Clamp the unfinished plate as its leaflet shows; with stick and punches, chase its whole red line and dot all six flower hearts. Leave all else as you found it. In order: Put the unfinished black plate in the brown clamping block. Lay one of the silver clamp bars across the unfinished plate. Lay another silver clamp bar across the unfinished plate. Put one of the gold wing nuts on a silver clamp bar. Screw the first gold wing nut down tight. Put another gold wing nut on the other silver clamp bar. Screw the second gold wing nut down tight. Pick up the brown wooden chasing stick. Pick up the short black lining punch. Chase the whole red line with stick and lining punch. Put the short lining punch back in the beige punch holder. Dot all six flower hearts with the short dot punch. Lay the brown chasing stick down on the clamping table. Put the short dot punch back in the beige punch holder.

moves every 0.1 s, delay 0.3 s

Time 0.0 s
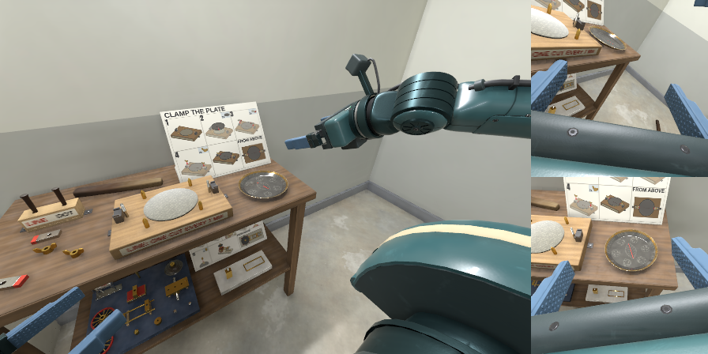C533 R525541358449543574574479563110e617517276 L443577287543507590588474460110e423613173 E464532

hold
E510503
E536509
E569518
E599525
E613529
E608528
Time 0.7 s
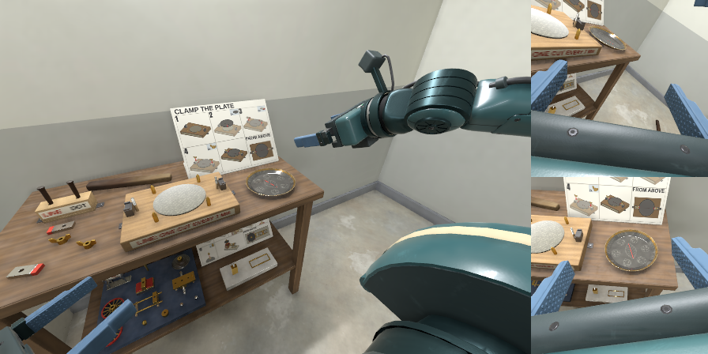C534 R540540354458543580581479554110e622517263 L450576293553507585583474450110e417613182 E470533

E582521
hold
hold
hold
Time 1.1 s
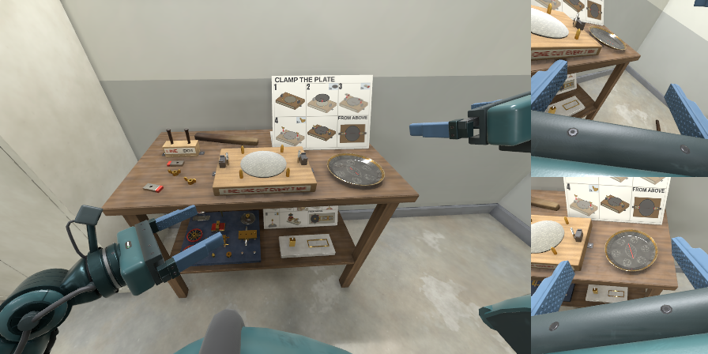C541 R591537327496543590597479514110e625514209 L484574310584507554554474420110e406610224 E496540

hold
hold
hold
hold
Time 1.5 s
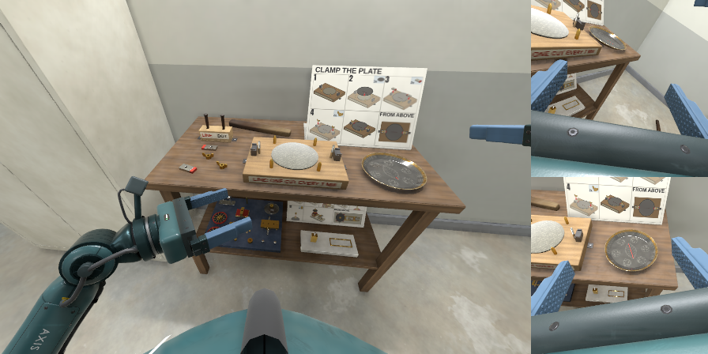C542 R598537320503543590597479507110e624514200 L490573311588507547547474416110e406610232 E500541

R500498500 L500498500
R500492500e500492500 L500492500e500492500
R500483500e500483500 L500483500e500483500
R500478500e500478500 L500478500e500477499
R500480500e500478500 L500480500e500478499
R500485500e500483500 L500485500e500483498
hold
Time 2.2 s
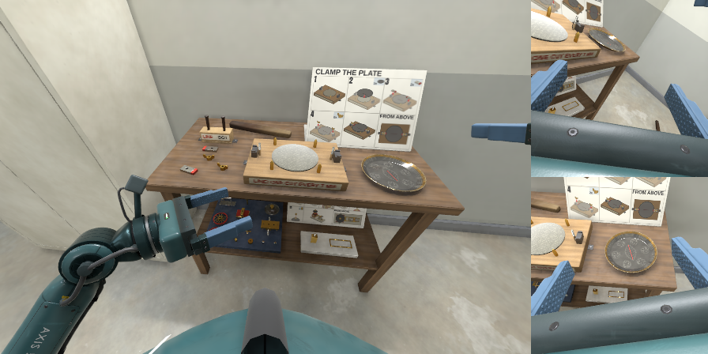C542 R598536320503543590597479507110e624513200 L490573311588507547547474416110e406608232 E500541

hold
hold
hold
hold
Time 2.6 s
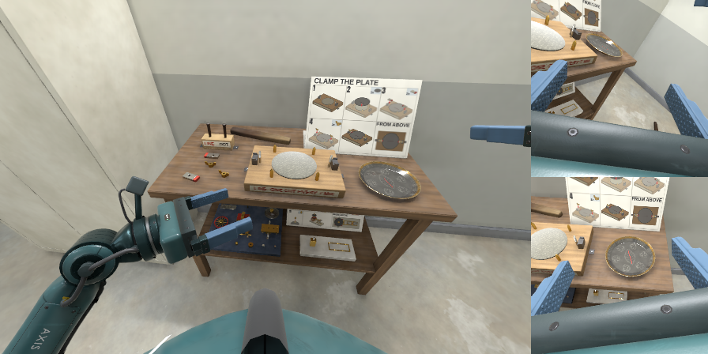C542 R598537320503543590597479507110e624514200 L490574311588507547547474416110e406610231 E500541

hold
R500499501
R499498503501499500500
R497496505503499500500
R495494507504498500500e503500506
R492492509505497500500e503498508
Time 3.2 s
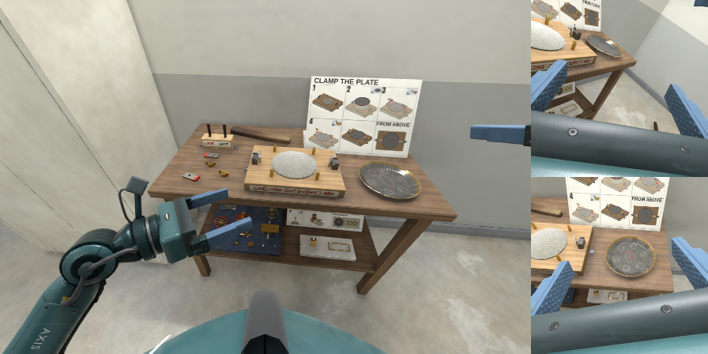C542 R598537320503543590597479507110e624514200 L490573311588507547547474416110e406610232 E500541

R490490512507496501500e504499510
R487489514508495501500e506502512
R484488514509494501500e507503514
R481486514510492502500e507503515
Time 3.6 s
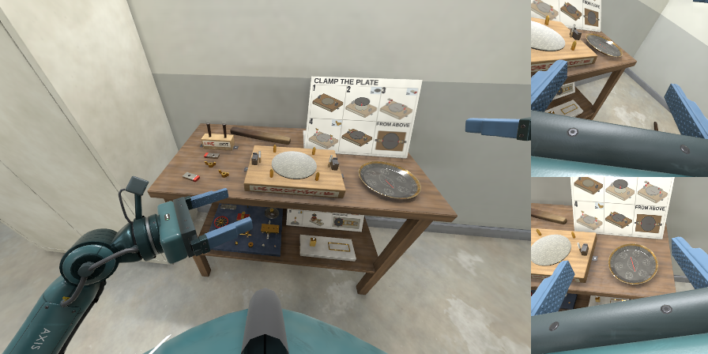C542 R596534323500538593597478509110e626514203 L490574311588507547547474416110e406610231 E500541

R478485514510491502500e508504517
R476486514510489503500e508506519
R472486513510488504500e508507520
R469486510510486504500e509510521
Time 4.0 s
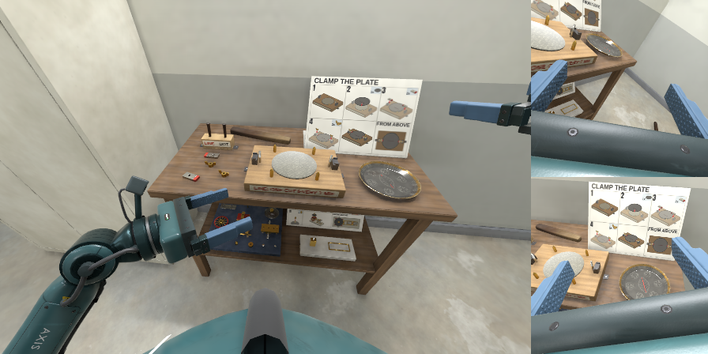C542 R589529329490525596597479515110e629515210 L490573311588507547547474416110e406610231 E500541

R467488508510485504500e509511521
R466490505509484505500e508512522
R465493502508482505500e508515522
R465495498507482504500e508517521
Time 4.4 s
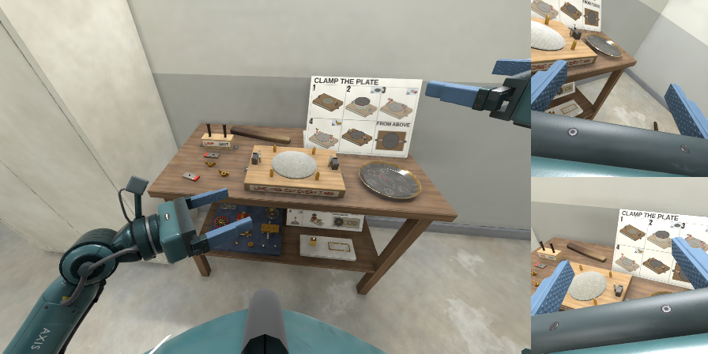C542 R577523334472510595593481530110e632518218 L490573311588507547547474416110e406610232 E500541

R466500496505481503500e507519522
R468504494504482503500e506521521 L500500500
R471508492502482502500
R474512491500483501500
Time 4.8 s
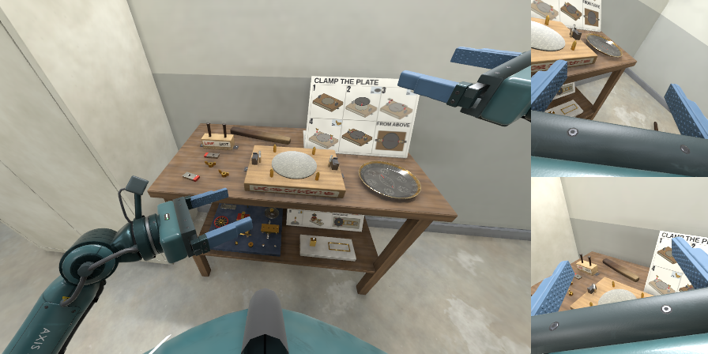C542 R562520335449497586585483550110e635525228 L490573311588507547547474416110e406610232 E500541

R479516492499485500500e504527516
R483521493498487498500e503529514
R488525495496489497500e501530511
R492528497495492496500e500528509
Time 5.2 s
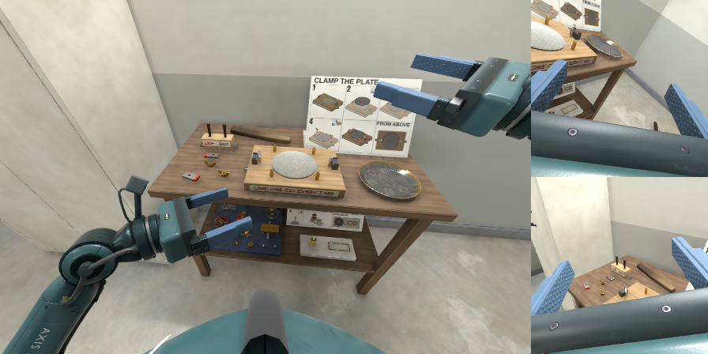C542 R551524331429494570570483569110e637535235 L490573311588507547547474416110e406610232 E500541

R497531500494495495500e498528508
R502534503493498494500e498528504
R507536505492501493500e496528503
R511537507491503493500e496527500
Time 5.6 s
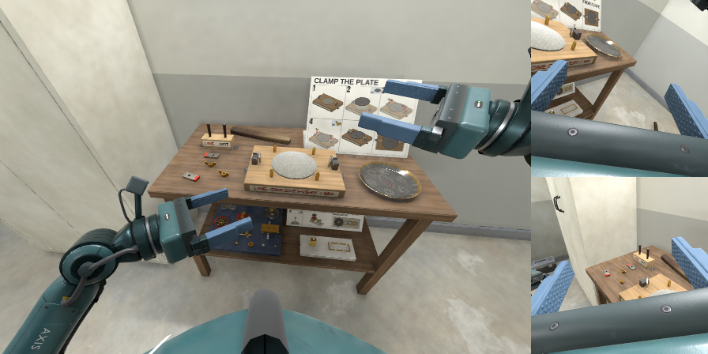C542 R546535329420501560559485579110e637547239 L490573311588507547547474416110e406610232 E500541

R515538510491506493500e495526499
R518538512490509494500e495525497
R521537512490510494500e494523497
R525536512490512494500e494521494
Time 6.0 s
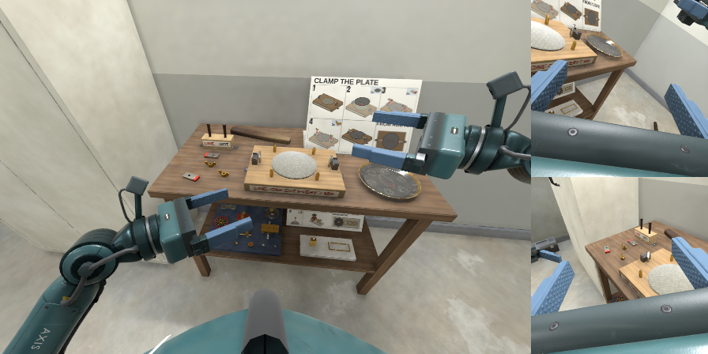C542 R549550332422515560559489580110e636559240 L490573311588507547547474416110e406610231 E500541

R527534512491513495500e494520493
R528532511492514496500e494518492
R529530509492514496500e494517492
R529527507492514496500e494515492
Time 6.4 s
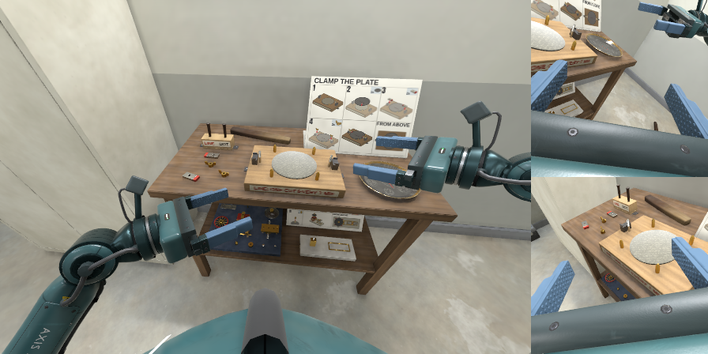C542 R559565337433530568570495571110e633569237 L490573311588507547547474416110e406610231 E500541

R527525506493514497500e494513493
R525522505494513498500e495511493
R523519503495512498500e495510493
R521516502496510498500e496508494
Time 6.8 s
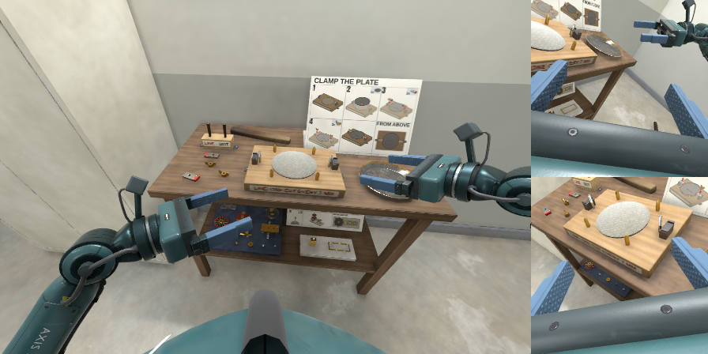C542 R571578340450542576583498556110e630575234 L490573311588507547547474416110e406610232 E500541

R517513501496508499500e497506495
R513509501497506499500
R508506500498504499500
R504503500
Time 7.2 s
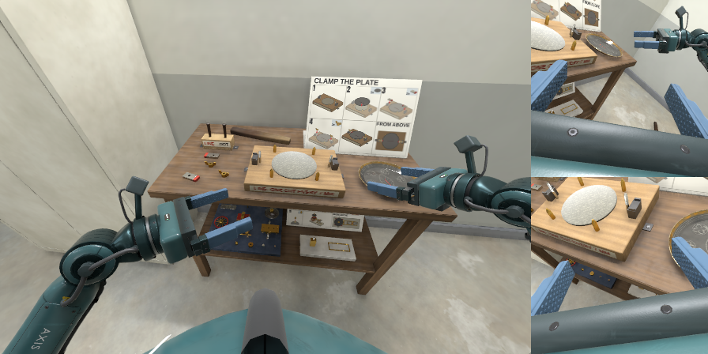C542 R580585342463548580591500542110e629579231 L490573311588507547547474416110e406610231 E500541

R501501500500501500500
hold
hold
hold
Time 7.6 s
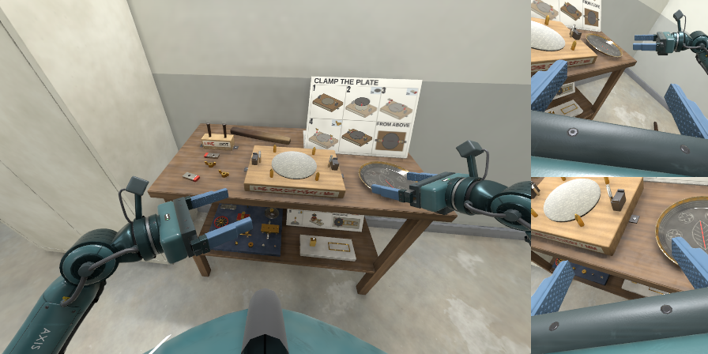C542 R583588342467550580593500538110e628580231 L490573311588507547547474416110e406610231 E500541

B501501498
B504505492
B508511483
B513517474
B518522465
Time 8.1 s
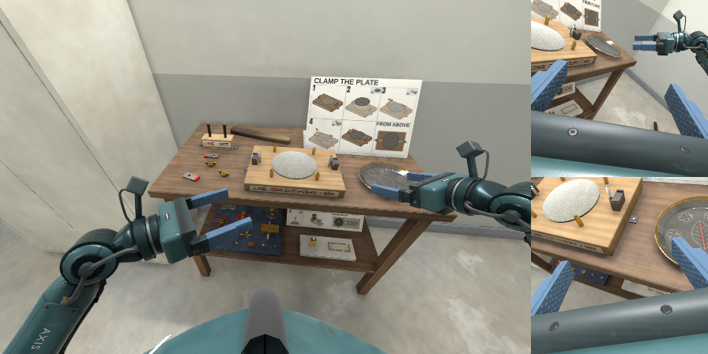C542 R583588342468550580593500537110e628580231 L490573311588507547547474416110e405610232 E500541

B522527457
B525531450
B527533447
B529535444
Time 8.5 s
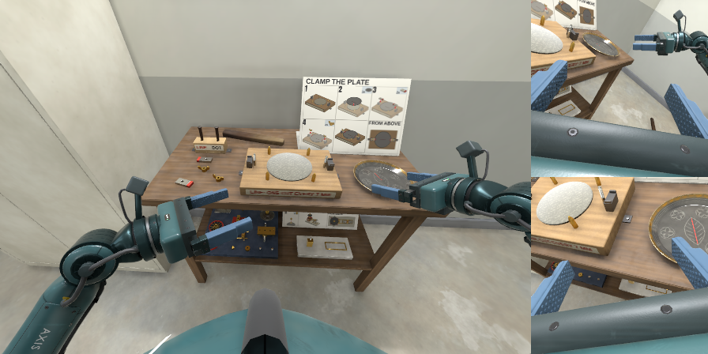C542 R583588342468550580593500537110e627580230 L490573311588507547547474416110e404610235 E500541

B530536443
B529535443
B527533446
B525530450
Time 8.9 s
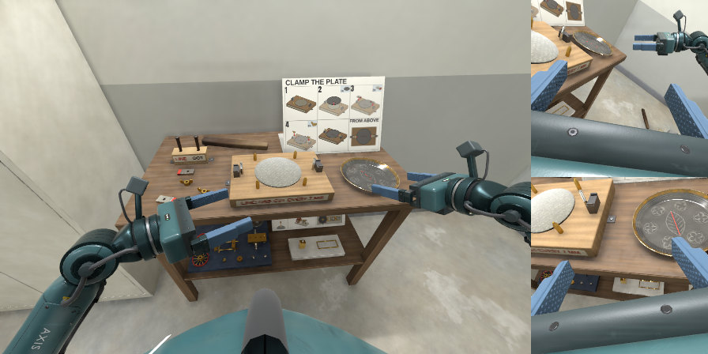C542 R583588342468550580593500537110e626580230 L490573311588507547547474416110e404610235 E500541

B522527456
B518522464
B514517473
B509512482
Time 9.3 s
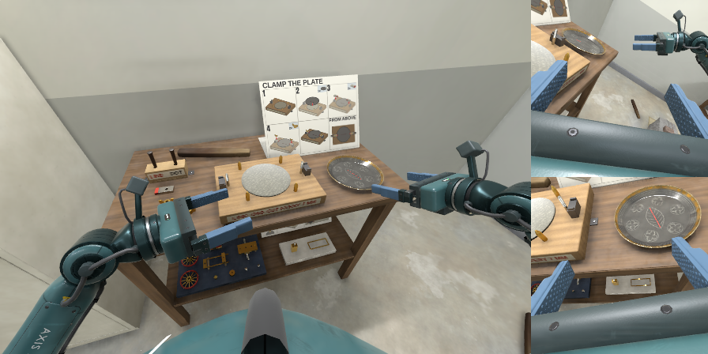C542 R583587342468550580593500537110e627580230 L490573311588507547547474416110e405610234 E500541

B504506491
hold
hold
hold
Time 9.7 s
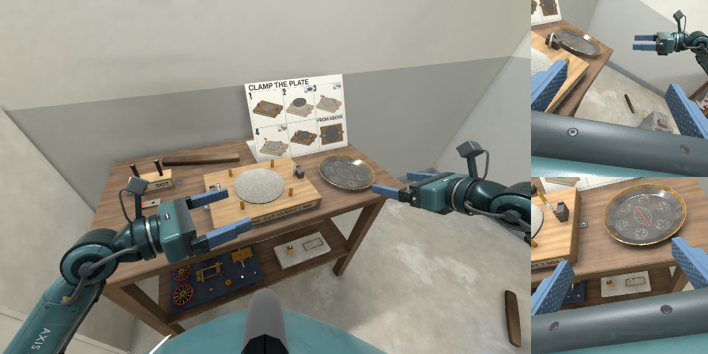C542 R583588342468550580593500537110e628580230 L490574311588507547547474416110e406610231 E500541

hold
R500506504502496492460 L487503506500499501500
R500512508503491483460 L472506513499498502500
R499516512505488477460 L458509519499497503500
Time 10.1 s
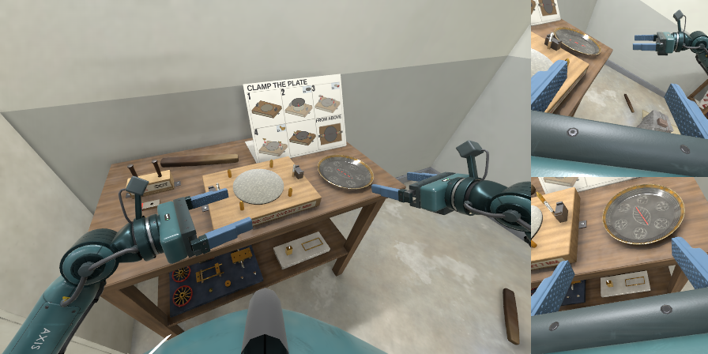C542 R583588342468550580593500537110e628580231 L490573311588507547547474416110e406610231 E500541

R500517513505487475460 L451510522499496503500
R500518514506486473460 L447510525499496503500e486489494
R500518514506486473460 L446511525498495504500e490492497
R500519514505486473460 L447511524498493506500e488490499
